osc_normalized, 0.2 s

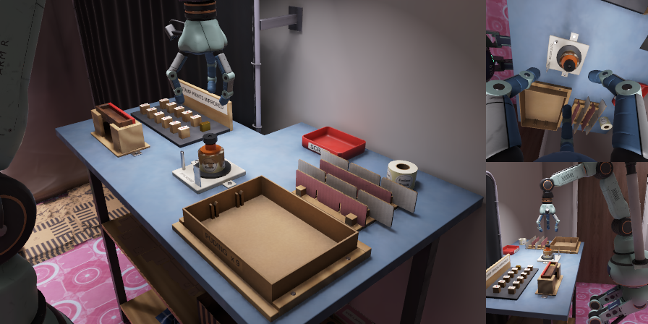R 418 168 194, -1 0 -100, 96 -27 -1, 81, tips 0 -54 147, 39 23 147, -39 23 147. Base. Camera -21 -557 481, 52 71 -47, 80 -60 -3

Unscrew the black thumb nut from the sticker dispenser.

[0.008, 0.008, -0.056, -0.006, -0.010, -0.542, 0.13, 0.000, 0.031, 0.000, -0.042, -0.021, 0.000, 0.042, -0.021, 0.000, 0.000, 0.000, 0.000]
